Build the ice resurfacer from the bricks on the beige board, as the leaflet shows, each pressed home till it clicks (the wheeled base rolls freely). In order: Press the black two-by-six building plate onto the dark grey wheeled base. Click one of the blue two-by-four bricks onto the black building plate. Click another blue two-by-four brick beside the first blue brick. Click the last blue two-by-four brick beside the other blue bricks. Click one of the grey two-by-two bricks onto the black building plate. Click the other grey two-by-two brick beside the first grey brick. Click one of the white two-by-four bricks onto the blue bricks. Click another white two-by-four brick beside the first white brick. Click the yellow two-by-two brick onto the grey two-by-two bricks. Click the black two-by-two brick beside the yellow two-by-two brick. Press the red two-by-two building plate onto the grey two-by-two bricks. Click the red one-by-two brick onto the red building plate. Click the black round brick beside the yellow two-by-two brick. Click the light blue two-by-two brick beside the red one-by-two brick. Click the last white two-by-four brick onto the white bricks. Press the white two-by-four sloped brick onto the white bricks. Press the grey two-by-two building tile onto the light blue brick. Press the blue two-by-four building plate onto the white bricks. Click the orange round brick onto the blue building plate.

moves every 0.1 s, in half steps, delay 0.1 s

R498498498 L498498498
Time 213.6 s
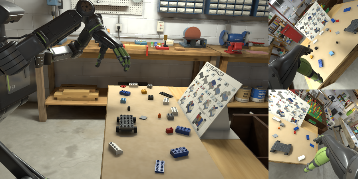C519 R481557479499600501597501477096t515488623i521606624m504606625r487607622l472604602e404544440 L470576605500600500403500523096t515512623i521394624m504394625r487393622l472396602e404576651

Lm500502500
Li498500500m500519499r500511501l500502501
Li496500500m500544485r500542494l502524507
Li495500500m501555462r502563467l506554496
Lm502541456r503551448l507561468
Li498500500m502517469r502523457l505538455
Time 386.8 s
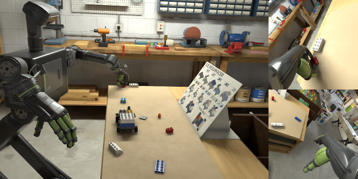C519 R446593407500600501597500475096t515488623i521606624m504606625r487607622l472604602e353574401 L487636653500600500439501421014t517473606i517432608m506457574r490460566l479461560e399583660

Lt500495500i501505500
hold
Li501505500
Li500505500
Lt500502499i500501499
Lt500499498i500504497m500500498r500500498l500500499
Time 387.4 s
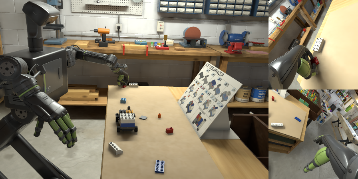C519 R446593407500600501597500475096t515488623i521606624m504606625r487607622l472604602e353574401 L487635653501600500439501421008t517469607i518437609m506457574r490460566l479461560e399583660

Lt500497498i501504497m500500497r500500497l501500497
Lt500498499i500502499m500500497
Lt500497499i500503499m500500497r500500497l501499497
Lm500500497r500500497
Lm500500497r500500497l500500498
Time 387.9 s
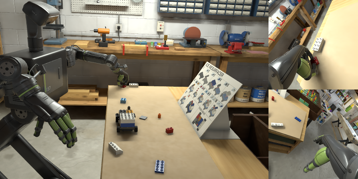C519 R446593407500600501597500475096t515488623i521606624m504606625r487607622l472604602e353574401 L487636653501600500439501421008t517469606i518438607m507457570r490460562l479460556e399583660

Lm500500497r500500497l500500498
hold
L502492500m500499498r499499498
L502478500m500499498l500499499
L502464498
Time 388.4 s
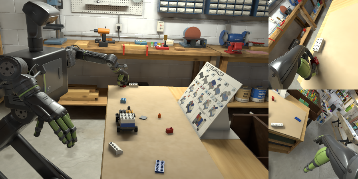C519 R446593407500600501597500475096t515488623i521606624m504606625r487607622l472604602e353574401 L487634653501600500439501421008t517469606i518437608m507456566r490460559l479460554e399583660

L503454494
L509454475500504502500r500499499e518502502
L519458447500510502500e537502503
L528466420500516500500
L531470399500518500500
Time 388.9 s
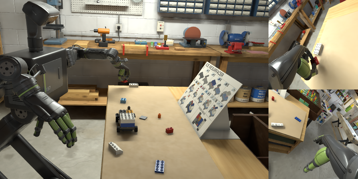C519 R446593407500600501597500475096t515488623i521606624m504606625r487607622l472604602e353574401 L489623646500600500435500424008t517469606i518437608m507456565r490459558l478459553e402583660

L529474387500520500500
L529478383500520500500t500497498i501505498r500499500
L527480383498520502500t500496498m500500499r500499499l500500499
L525482382498522502500i501506498m500499498
L521482382500522500500t500495497i501507497r500499498l500499498
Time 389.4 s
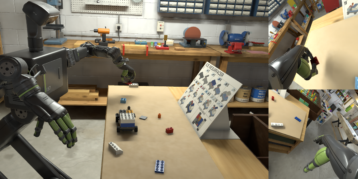C519 R446593407500600501597501475096t515488623i521606624m504606625r487607622l472604602e353574401 L496617615500600500422500438008t517469606i518438608m507456565r490458557l478459552e424576659

L519484382500522500500t501494497
L516486381498522500500i502508496e600466450
L512488381498522500500t501492496i502509496e597464441
L510486382500522500500e595464429
L506488382500520500500e590468421
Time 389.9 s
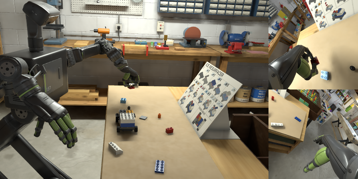C519 R446593407500600501597501475096t515488623i521606624m504606625r487607622l472604602e353574401 L500614583500600500411500455008t518469606i518438608m507455563r490457556l478458551e452567647

L504490380500520500500e584470416
L502492381498522500500e573476412
L500494381498522500500e564478409
L496496381498522500500
L493498384500522498500
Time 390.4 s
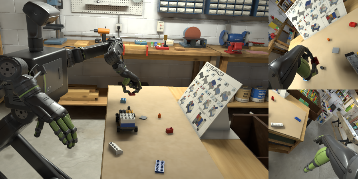C519 R446593407500600501597501475096t515488623i521606624m504606625r487607622l472604602e353574401 L501612550500600501404500473008t518469606i518438608m507455563r490457556l478458551e474560623

L492502392500520498500
L491504404498518500500
L492508424498514500500e519498433
L493512448498510500500e512500452
L496512472e506502473
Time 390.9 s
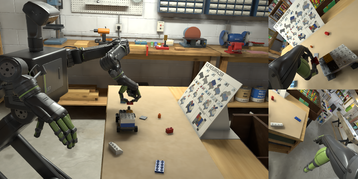C519 R446593407500600501597501475096t515488623i521606624m504606625r487607622l472604602e353574401 L498613524500600501401500489008t518469606i518438608m507455563r490457556l478458551e484559599

L496510488
L498504498500502498500
hold
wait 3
L499498504
L497498506
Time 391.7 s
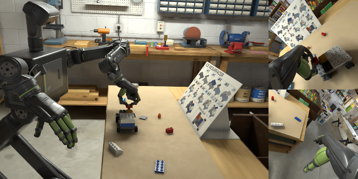C519 R446593407500600501597501475096t515488623i521606624m504606625r487607622l472604602e353574401 L498615521500600500400500491008t518469606i518438608m507455563r490457556l478458551e485559595

hold
hold
hold
L500498502
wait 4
L500504502502500500500
L500510500504500497500
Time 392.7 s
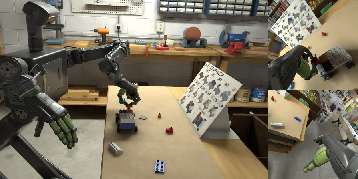C519 R446593407500600501597501475096t515488623i521606624m504606625r487607622l472604602e353574401 L498615522500600500400500491008t518469606i518438608m507455563r490457556l478458551e484559596

L500514500
L498516500
L498514500t500493497
L500510500
L500508500
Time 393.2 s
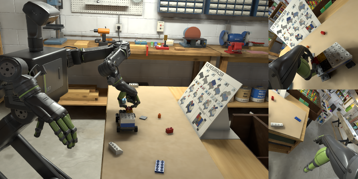C519 R446593407500600501597501475096t515488623i521606624m504606625r487607622l472604602e353574401 L498619521501600502400502491008t518469607i518438608m507455563r490457556l478458551e485561594

L500508500
hold
hold
hold
hold
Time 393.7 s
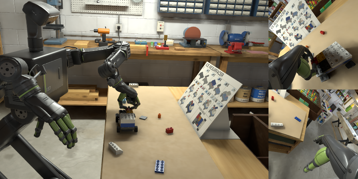C519 R446593407500600501597501475096t515488623i521606624m504606625r487607622l472604602e353574401 L498621521501600502400502491008t518469607i518438608m507455563r490457556l478458551e485562594

hold
hold
hold
L498508502
L498518502
L501524504
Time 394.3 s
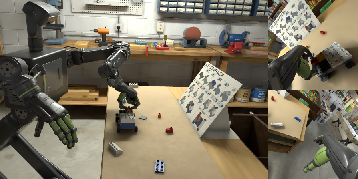C519 R446593407500600501597501475096t515488623i521606624m504606625r487607622l472604602e353574401 L498621521502600502400502491008t518469606i518438608m507455563r490457556l478458551e485562594

L501524504
L499524504
L501520504
L501506504
L501494504
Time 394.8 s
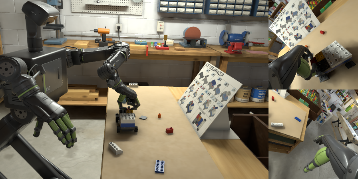C519 R446593407500600501597500475096t515488623i521606624m504606625r487607622l472604602e353574401 L498622521503600501400503491008t518469606i518437607m507455563r490457556l478458551e486563594

L500494502
Li501508497m500500499
L498496502t500496498i500505498
Lt500497498m500501500r500500501l500500501
Lm500501502
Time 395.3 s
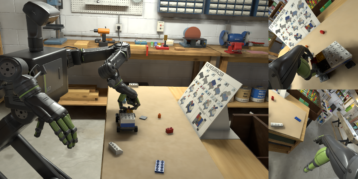C519 R446593407500600501597501475096t515488623i521606624m504606625r487607622l472604602e353574401 L498622521501600502400501491008t518469607i518438608m507455563r490457556l478458551e485563594

Ll501501501
Lr500500501l501501501
hold
Lt500498499i500502499
L498496502t501500500i500501500r500500499l500499499
L498488502t500502500i500498500
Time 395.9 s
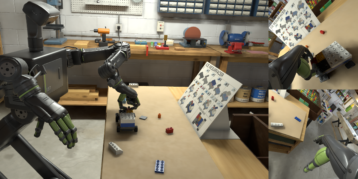C519 R446593407500600501597501475096t515488623i521606624m504606625r487607622l472604602e353574401 L498621521501600502400502491008t517469607i518438608m507456564r490457558l478459552e485563594

L500476502t500504500i500496500
L508466497500506500500i499495500r500500501l500500501
L519462491500514500500t500501500m500501504r500501504l500500503e495478509
L536468485500526502500i500499499m500501507l501502505e494482515
L555482476498542502500m500501507r500503504l500501503e495498521
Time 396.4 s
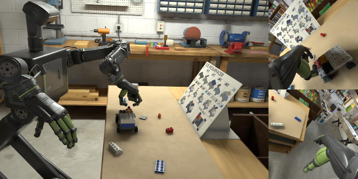C519 R446593407500600501597501475096t515488623i521606624m504606625r487607622l472604602e353574401 L500615520502600502400502496014t517473607i517433609m507456565r490458558l478458553e485560595

L569496471498552502500m500500505r500502504l501502504e498514518
L574504468498554500500m500500503e502520512
L578510467498556500500l501501503e503522506
L578514467498556500500r500500502
L576518466498556498500l500500501
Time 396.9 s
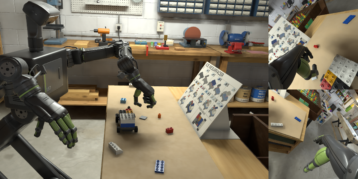C519 R446593407500600501597501475096t515488623i521606624m504606625r487607622l472604602e353574401 L518614512500600502408500540012t518472607i518434608m507457573r490460564l479461558e484562598

L576522466498556498500
L576528466498556500500r500499501
L572532468498552500500
L563534471498546500500
L549536477498538500500
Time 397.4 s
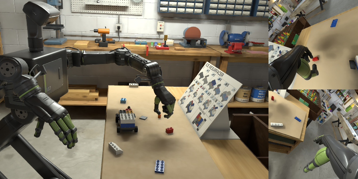C519 R446593407500600501597501475096t515488623i521606624m504606625r487607622l472604602e353574401 L538621502500600501439499579012t518472607i518434608m507457574r491460566l479461559e487572589

L532534486498526498500
L515526494500514498500
L506514499500506498500
L500506502
hold
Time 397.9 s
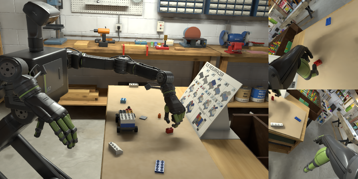C519 R446593407500600501597501475096t515488623i521606624m504606625r487607622l472604602e353574401 L547629498500600500457500590012t518472607i518434608m507457574r491460566l479461559e487580577

L498498502500500500500
hold
hold
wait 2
L498496500
hold
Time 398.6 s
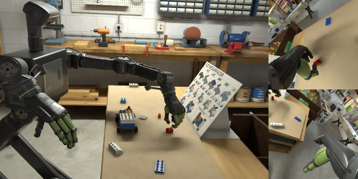C519 R446593407500600501597501475096t515488623i521606624m504606625r487607622l472604602e353574401 L546629498500600500457500590012t518472607i518434608m507457574r491460566l479461559e487580577

hold
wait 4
L495506505500502500500
L493516505500506500500
L495522505
L498524502500502500500
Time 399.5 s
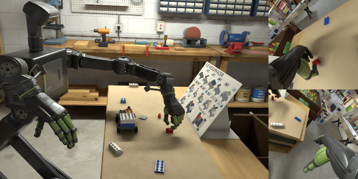C519 R446593407500600501597501475096t515488623i521606624m504606625r487607622l472604602e353574401 L546631499500600500460500591012t518472607i518434608m507457574r491460566l479461559e487581577

L498518502
L498508502
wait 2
L498498502
hold
Lt500495499i500505500
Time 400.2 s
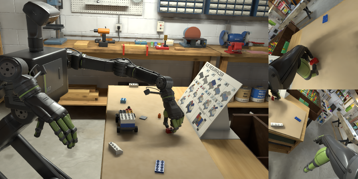C519 R446593407500600501597501475096t515488623i521606624m504606625r487607622l472604602e353574401 L546635499500600500460500592012t518472607i518434608m507457574r491460566l479461559e487583577

hold
Li501505500
Lt500498500i501505500
Li501505500
Lt500503500i500501500
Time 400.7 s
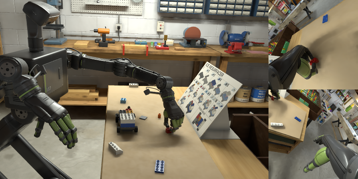C519 R446593407500600501597501475096t515488623i521606624m504606625r487607622l472604602e353574401 L546635499500600500460500592004t518468606i518440608m507457574r491460566l479461559e487583577

Lt500499498i500502498r500500499l500500499
Lt501495497i501504497m500500497r500500497l500500497
Lt501494497i501506496
Li501506497m500500497r500500497l501499497
Lt500494498i501509496m500500497r499500497l501499498
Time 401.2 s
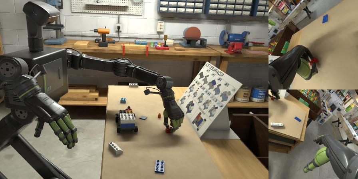C519 R446593407500600501597501475096t515488623i521606624m504606625r487607622l472604602e353574401 L546635499500600500460500592004t518467605i518440607m507457571r491460563l479461557e487583577

Lm500500497l501499498
Lm500500497r500500497l500500498
L498496502
L498486502m500500497r500499497l500500498
L498470502e502478502
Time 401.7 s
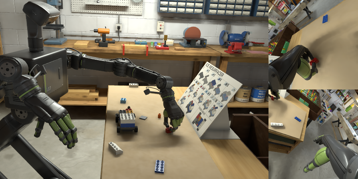C519 R446593407500600501597501475096t515488623i521606624m504606625r487607622l472604602e353574401 L546634499500600500460500592004t518467606i518441608m507457567r490460559l479460554e487583577

L496450503
L487438508500502500500m500499498r500499498l500499499
L460436521500508500500
L434440535500514500500
L411446546498516500500m500499499r499499499l500499499
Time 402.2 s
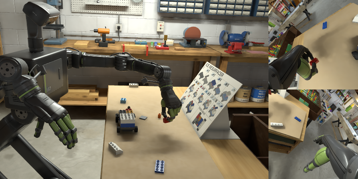C519 R446593407500600501597501475096t515488623i521606624m504606625r487607622l472604602e353574401 L540621501500600500464500593004t518467606i518441608m507456564r490458557l478459552e487576582

L402454551498518500500e486476593
L396464552500520502500e481480585
L394472553500520502500e478486578
L398482550500520502500e475494572
L405486547500518502500
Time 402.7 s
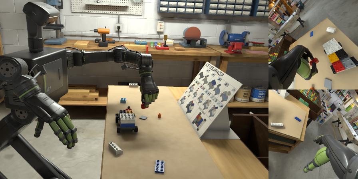C519 R446593407500600501597501475096t515488623i521606624m504606625r487607622l472604602e353574401 L514611514501600500480500598005t518467606i518441608m507455563r489457556l478458551e483571606

L423500541500516502500
L441512530500512502500
L464518519500508502500
L483516510
L495510505
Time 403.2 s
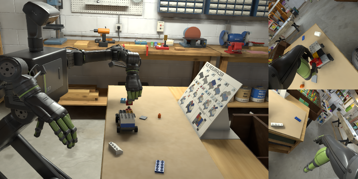C519 R446593407500600501597501475096t515488623i521606624m504606625r487607622l472604602e353574401 L498613522501600500491500600005t518467606i518441608m507455563r489457556l478458551e478572619

hold
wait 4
L500500502
hold
hold
hold
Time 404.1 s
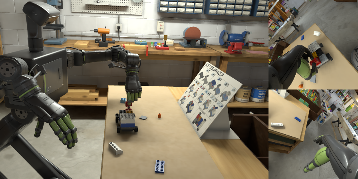C519 R446593407500600501597501475096t515488623i521606624m504606625r487607622l472604602e353574401 L498614522500600500491500600005t518467606i518441608m507455563r489457556l478458551e478573619

hold
Lt499494497
hold
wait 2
L500500500506502503500
L502500498513506506500
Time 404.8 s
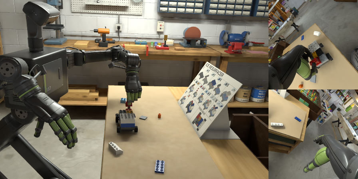C519 R446593407500600501597501475096t515488623i521606624m504606625r487607622l472604602e353574401 L498614523500600501491499600005t518467606i518441608m507455563r489457556l478458551e478573619

L502500498515508508500
L500502500515506508500
L496508503
L497514504
L499512504500500500500
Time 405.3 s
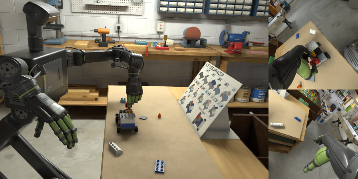C519 R446593407500600501597501475096t515488623i521606624m504606625r487607622l472604602e353574401 L498616522495599512496488599005t518467606i518441608m507455563r489457556l478458551e481572613

L500508500
L502504498
L502504500
hold
hold
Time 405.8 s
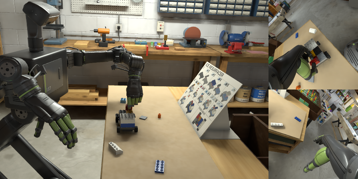C519 R446593407500600501597501476096t515488623i521606624m504606625r487607622l472604602e353574401 L498618522494599512496488599005t518467606i518441608m507455563r489457556l478458551e481573613

L499500504
hold
hold
hold
hold
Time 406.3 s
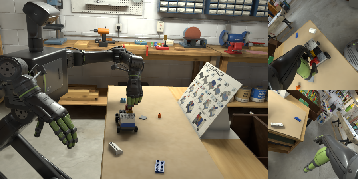C519 R446593407500600501597501476096t515488623i521606624m504606625r487607622l472604602e353574401 L498618522494599512496488599005t518467606i518441608m507455563r489457556l478458551e481573613

hold
L498508502t499490495i503513492
L498514502t500486492i504517489
L498516502t500485492
L499516504t501484492i502518489
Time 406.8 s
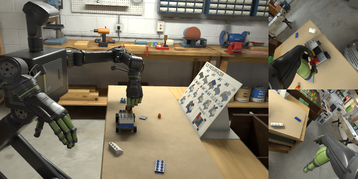C519 R446593407500600501597501475096t515488623i521606624m504606625r487607622l472604602e353574401 L498619522495599511496488599004t517467606i519440608m507455563r489457556l478458551e481573613

L501518504
L503516506
L503506506e500496500
L501498506e500492500
Re500502500 L503496504e500492498
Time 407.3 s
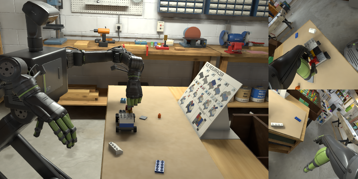C519 R446593407500600501597500476096t515488623i521606624m504606625r487607622l472604602e353573401 L498619522495599512496488599005t516467606i518441608m507455563r489457556l478458551e481573613

hold
hold
hold
hold
hold
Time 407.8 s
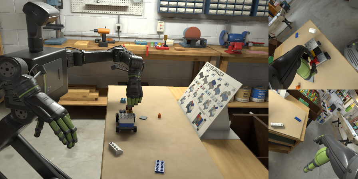C519 R446593407500600501597501475096t515488623i521606624m504606625r487607622l472604602e353574401 L498618522494599512496488599005t516467607i518441608m507455563r489457556l478458551e481572613

hold
Lt501490495i502510494
L498496502498500498500t500499500i500501500
L499486504487500494500t500502500i500498500
L497478506476500489500t500504500i499496500
L497482506483500492500t500505501i499495500
Lt501502500i500495500m500501505r500502503l500500502
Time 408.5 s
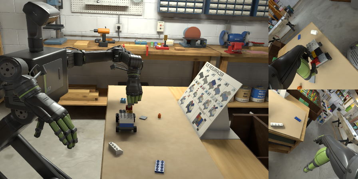C519 R446593407500600501597501475096t515488623i521606624m504606625r487607622l472604602e353574401 L498616522499600503496497600007t516469607i518440608m507455563r489457556l478458551e479573617

Li500497499m500502507r500502506l501502505
Lm500502508r501502506l501503505
Lm500500506r500500503l501502505
Lm500499504r500500502l500500503
Lt500494499i500505500m500499503r500500504l500500503
